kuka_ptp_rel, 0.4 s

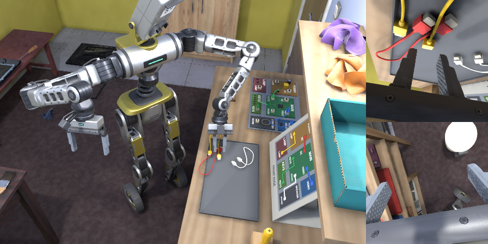R joints 127 80 -98 107 -91 105 -108, 397 -433 341, 27 -16 -95, -73 -68 -9, 110. L joints 87 44 -120 113 35 -37 -116, 468 106 47, 50 -36 -79, 59 81 0, 30. Torso joints 479. Base. Camera 1157 -567 1167, -59 40 -70, 57 82 0

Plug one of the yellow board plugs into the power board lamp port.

L: PTP_REL {A1 -3.16, A2 -1.82, A3 0.43, A4 -3.40, A5 -2.49, A6 1.23, A7 1.04}
L: GRIP(25.8)
